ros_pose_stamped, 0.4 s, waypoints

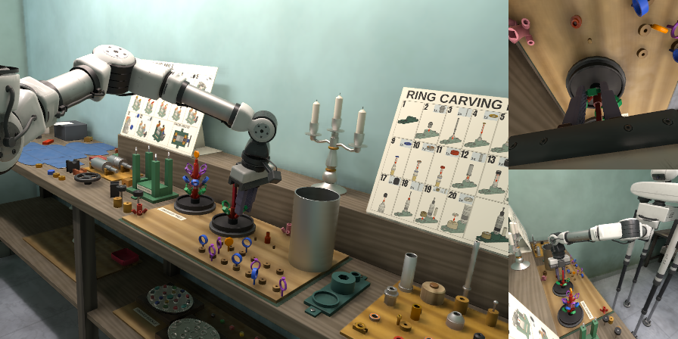R 792 -115 76, 3 20 -98, -100 10 -1, 23. Camera -34 -705 461, 80 54 -27, 58 -81 7
pose: {position: {x: 0.7921, y: -0.1152, z: 0.0757}, orientation: {x: -0.669, y: 0.736, z: 0.066, w: 0.078}}
gripper: {position: 0.0226}

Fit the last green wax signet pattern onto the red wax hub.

pose: {position: {x: 0.7923, y: -0.1145, z: 0.0748}, orientation: {x: -0.669, y: 0.737, z: 0.064, w: 0.074}}
gripper: {position: 0.0286}
